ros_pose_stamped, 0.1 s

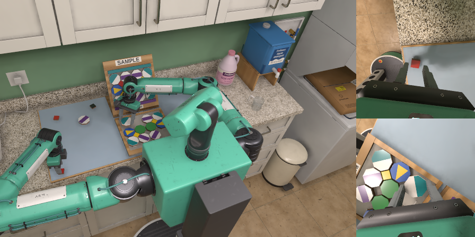R 578 91 68, -17 17 -97, 72 69 0, 55. L 411 452 55, 0 0 -100, 97 -24 0, 37. Base. Camera -412 373 1207, 59 -35 -73, -40 -91 11
right_pose: {position: {x: 0.5780, y: 0.0907, z: 0.0679}, orientation: {x: -0.391, y: -0.913, z: -0.046, w: 0.110}}
right_gripper: {position: 0.0550}
left_pose: {position: {x: 0.4106, y: 0.4524, z: 0.0549}, orientation: {x: 0.788, y: 0.616, z: 0.000, w: 0.002}}
left_gripper: {position: 0.0368}
base: {forward: 0.0000, left: 0.0000, turn_left: 0.000}

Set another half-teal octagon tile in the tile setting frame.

right_pose: {position: {x: 0.5796, y: 0.0951, z: 0.0614}, orientation: {x: -0.380, y: -0.917, z: -0.044, w: 0.111}}
right_gripper: {position: 0.0460}
left_pose: {position: {x: 0.4104, y: 0.4521, z: 0.0547}, orientation: {x: 0.788, y: 0.615, z: 0.001, w: 0.001}}
base: {forward: 0.0000, left: 0.0001, turn_left: 0.000}
